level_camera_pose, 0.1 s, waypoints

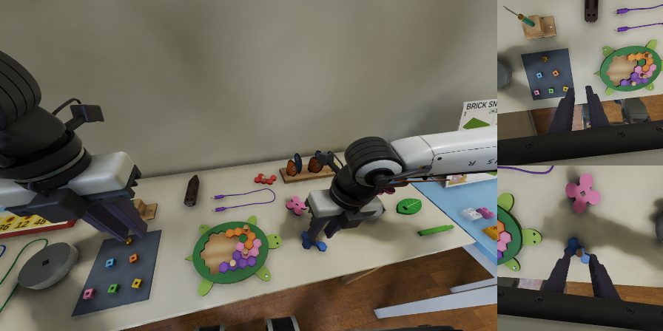R 189 434 188, 0 100 0, 99 0 12, 36. L -220 305 137, 1 100 1, 98 -1 21, 23. Base. Camera 494, 0 70 72, 100 0 0
R547608297500600500599500512036 L445576284501600501598499521023 B500500500

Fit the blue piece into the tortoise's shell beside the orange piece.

L424575283500600500598500521023
